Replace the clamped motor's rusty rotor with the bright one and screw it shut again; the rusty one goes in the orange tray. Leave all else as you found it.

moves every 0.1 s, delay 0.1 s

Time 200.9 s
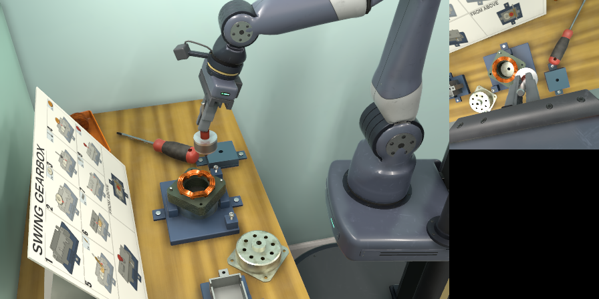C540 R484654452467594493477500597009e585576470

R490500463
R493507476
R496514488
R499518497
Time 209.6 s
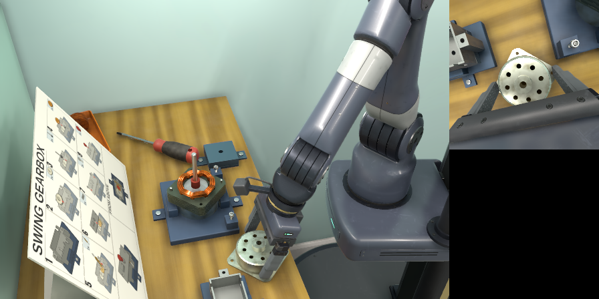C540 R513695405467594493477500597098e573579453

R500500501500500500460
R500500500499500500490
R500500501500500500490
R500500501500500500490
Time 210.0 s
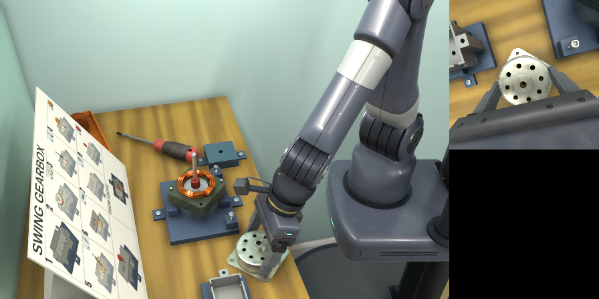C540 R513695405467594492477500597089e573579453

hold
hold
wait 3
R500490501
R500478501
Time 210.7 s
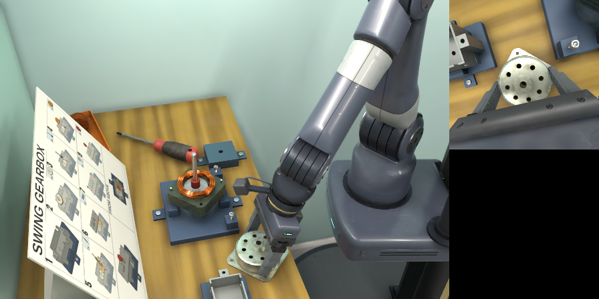C540 R513695405467594493477499597089e573579453

R501465501
R501456501
R500450501
R499449501
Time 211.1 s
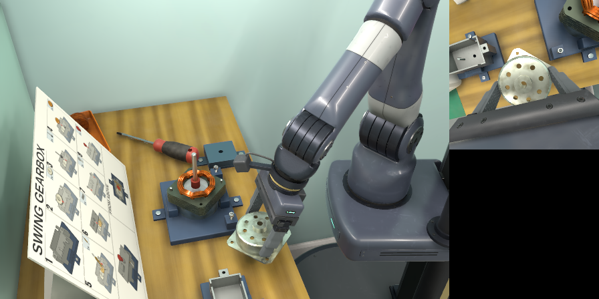C540 R513679405467594492477500597089e580577460

R495452506
R489459512
R479469522
R472477530
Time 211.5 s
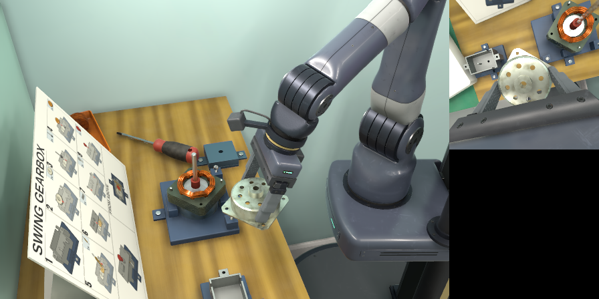C540 R509659408467594492477500597089e587576467

R467483534
R465487537
R464491537
R465494536
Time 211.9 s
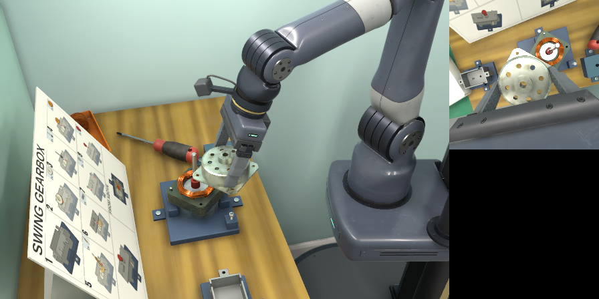C540 R495653423467594492477500597089e586576468

R468497533500499500500
R475501528
R484508518
R491514510
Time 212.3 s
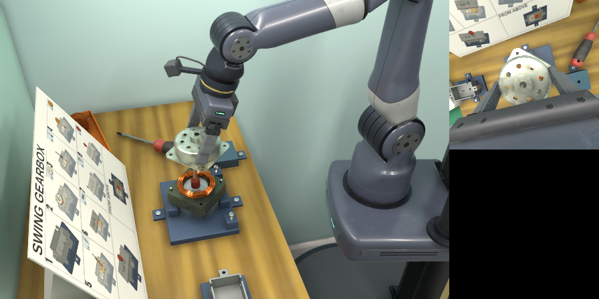C540 R482652436467594492476500597089e580577467

R497518504
R500517502
R501510500
hold
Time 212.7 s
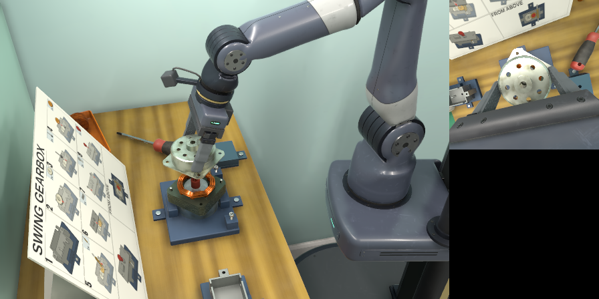C540 R480659437467594492476500597089e577577466

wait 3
R500500501
R500502501
R501504501
R501505501
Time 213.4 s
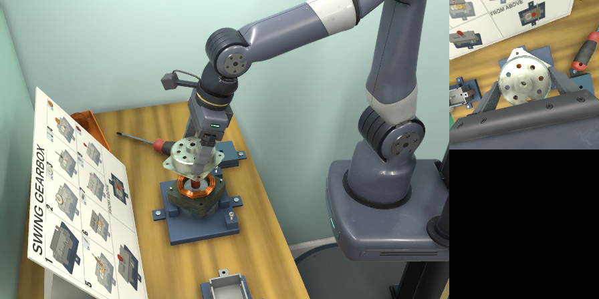C540 R480660437467594492476500597089e576577466

R500505501
R500505501
R501505500
R501505500
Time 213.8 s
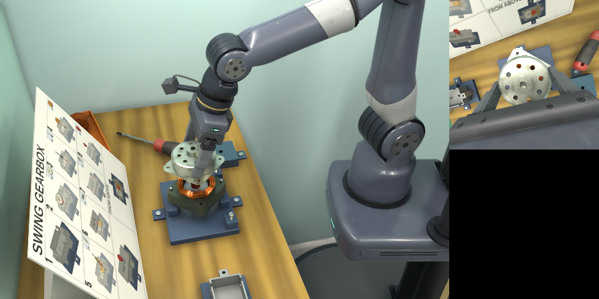C540 R480663437467594492476500597089e575577466

R500505501
R500505501
R500505501
R501505500
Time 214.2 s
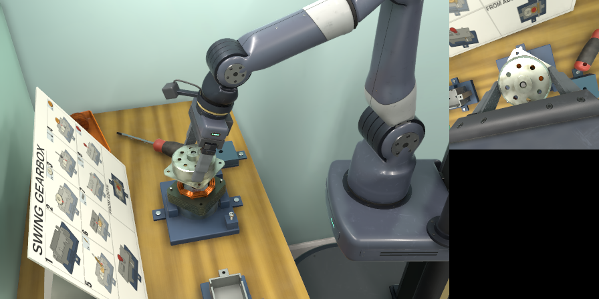C540 R480665437467594492476500597089e575577466

R501505501
R500505501
R500506501
R501505500
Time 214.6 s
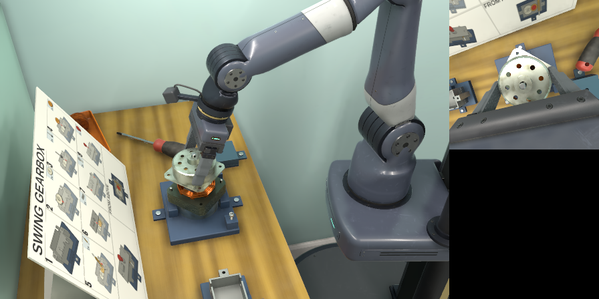C540 R480668437467594492476500597089e574578465

R501505500
R500505501
R500505501
R500505501
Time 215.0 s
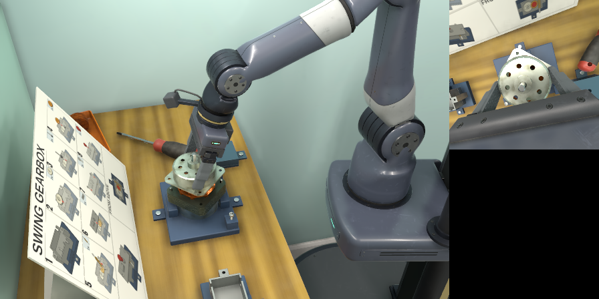C540 R480671437467594492476500597089e573578465

R501505500
R501505501
R501505501
R500505501
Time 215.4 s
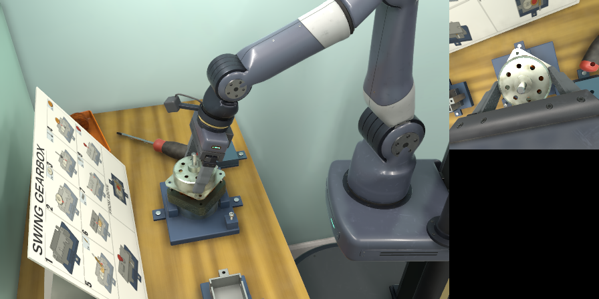C540 R481673437467594492476500597089e572578465

R500505500
R500505500
R500505501
R501505501
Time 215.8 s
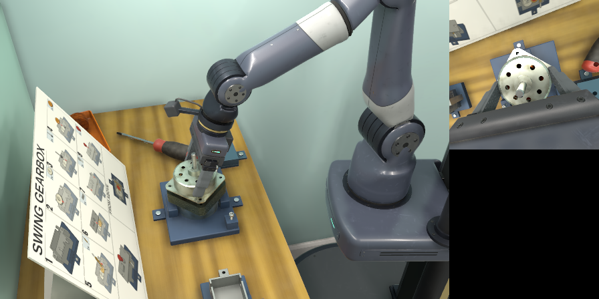C540 R480675437467594492476500597089e570578464

R501505501
R500505500
R500503501
R500502501
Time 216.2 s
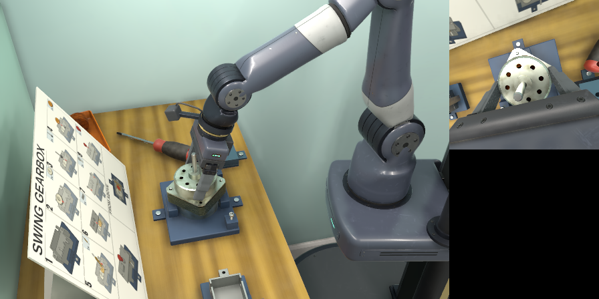C540 R481678437467594492476500597089e569579464

R500502501
R500503500
hold
R500500501500500500500
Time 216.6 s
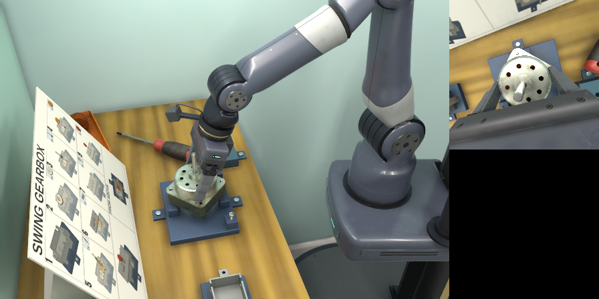C540 R481678437467594493477499597089e569579464

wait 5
R500500500499500500512
hold
hold
hold
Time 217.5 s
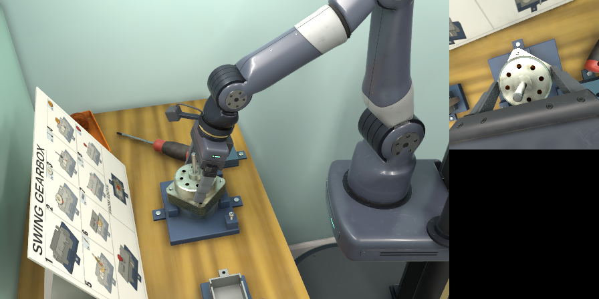C540 R480678437467594492477500597101e569579464

hold
R505494502
R511487503
R516483505500498499500
R518483508501496498500
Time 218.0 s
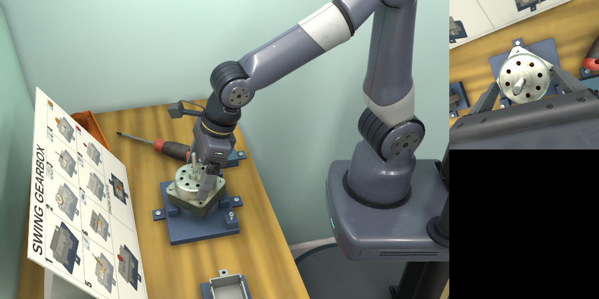C540 R483676438467594492477500597101e572578465

R519488511501492496500
R517494512502488494460
R513499514503486493460
R509502515503485493460
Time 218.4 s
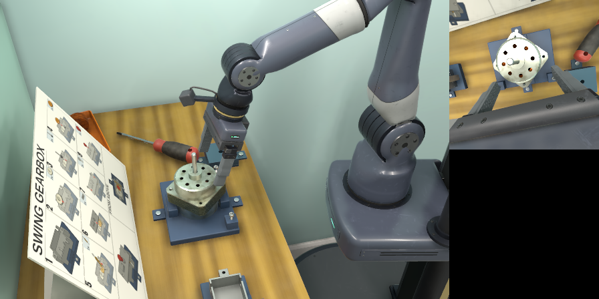C540 R490670442473596490466500594096e579577468

R506506516504484494460
R503510516504484494460
R501512516505484494460
R500511516505484495460
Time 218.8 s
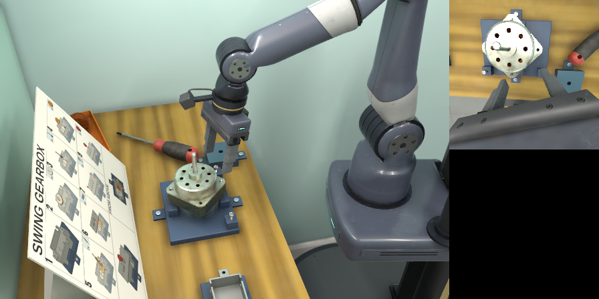C540 R493673448484598491445499583060e577577468

R499511516505484495468
R499511516504484495500
R500512516504485495500
R500511515504486495500
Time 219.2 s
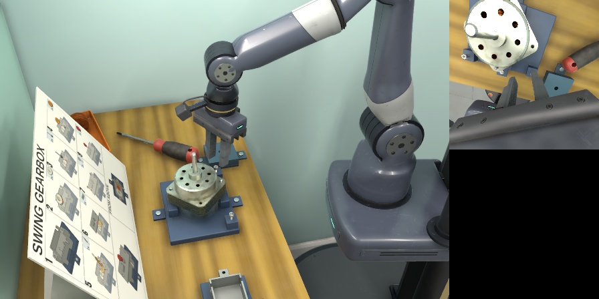C540 R492678455493600495426498567024e570578468

R500512512504489496500
R500515508503492498500
R500515504501496499500
R500515502
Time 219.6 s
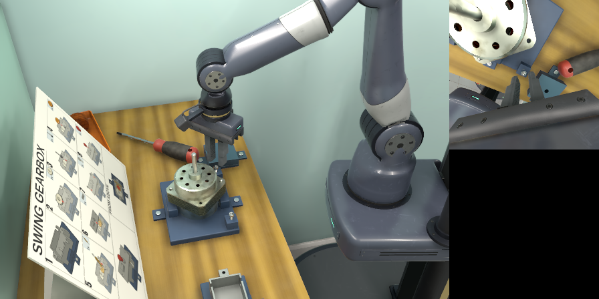C540 R492684460499600500416500554019e564580468

R500510500500500500500
R501504500
hold
R501499501500500500481
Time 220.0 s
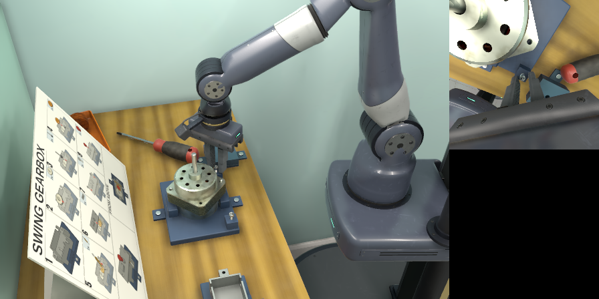C540 R492688461500600500415500553019e561581468

hold
R500499500
hold
R500500500
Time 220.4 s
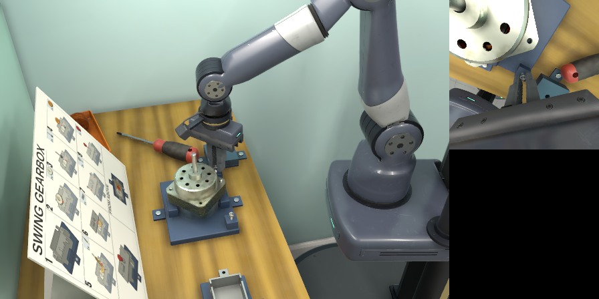C540 R492688461500600500415500553010e561581468

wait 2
R500491500
R500483500
R500478501
R501475501
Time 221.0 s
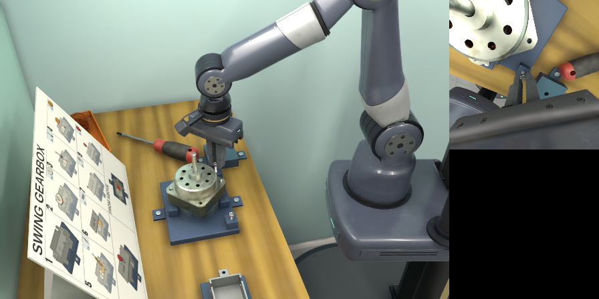C540 R492685460500600500415500553009e563580468

R500472500500499500500
R499472499500497500500
R496479498500493500500
R494486497500490500500
